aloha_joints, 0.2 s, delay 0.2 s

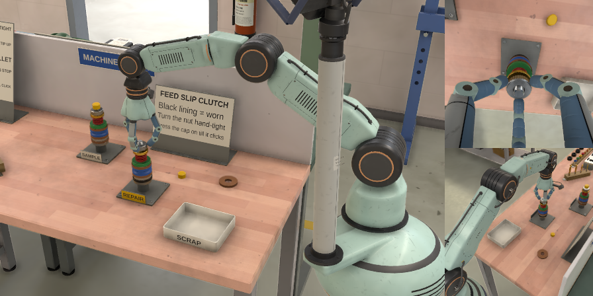R joints -38 47 54 -3 74 -155, 516 398 170, 1 1 -100, -97 -23 -1, 39, tips 0 -27 147, 23 14 147, -24 14 147. Torso joints 308. Base. Camera -838 962 1000, 73 -46 -50, -52 -85 1
[-0.658, 0.824, 0.947, -0.054, 1.284, -2.700, 0.27, 0.000, -0.027, 0.147, 0.023, 0.014, 0.147, -0.024, 0.014, 0.147, 0.308, 0.000, 0.000, 0.000]

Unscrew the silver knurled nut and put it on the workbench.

[-0.657, 0.818, 0.961, -0.054, 1.273, -2.020, 0.34, 0.000, -0.032, 0.147, 0.028, 0.016, 0.147, -0.028, 0.016, 0.146, 0.308, 0.000, 0.000, 0.000]
